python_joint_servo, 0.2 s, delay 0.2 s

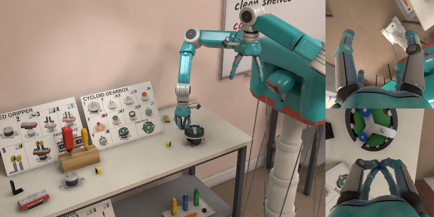R joints 66 74 -108 105 -104 44 -160, 359 -412 119, 0 0 -100, 87 50 0, 11, tips 0 -12 122, 11 0 121, 0 13 121, -14 0 121. L joints 111 42 -63 85 -64 109 -16, 409 93 607, 0 0 -100, 0 -100 0, 126, tips 0 73 123, 73 0 123, 0 -73 123, -73 0 123. Torso joints 626. Base. Camera 1361 1102 1151, -45 -77 -45, -86 51 -1
right.servo_j([1.144, 1.299, -1.884, 1.839, -1.814, 0.769, -2.787])
right.gripper.move(0.011)
right.move_thumb(0.000, -0.012, 0.122)
right.move_index(0.011, 0.000, 0.121)
right.move_middle(0.000, 0.013, 0.121)
right.move_ring(-0.014, 0.000, 0.121)
left.servo_j([1.939, 0.735, -1.104, 1.483, -1.122, 1.905, -0.281])
left.gripper.move(0.126)
left.move_thumb(0.000, 0.073, 0.123)
left.move_index(0.073, 0.000, 0.123)
left.move_middle(0.000, -0.073, 0.123)
left.move_ring(-0.073, 0.000, 0.123)
torso.move(0.626)
base.move(0.000, 0.000, 0.000)

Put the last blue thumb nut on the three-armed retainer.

right.servo_j([1.117, 1.366, -1.923, 2.040, -2.016, 0.773, -2.809])
right.gripper.move(0.000)
right.move_thumb(0.000, 0.006, 0.111)
right.move_index(-0.014, 0.000, 0.104)
right.move_middle(0.000, -0.012, 0.104)
right.move_ring(0.011, 0.000, 0.105)
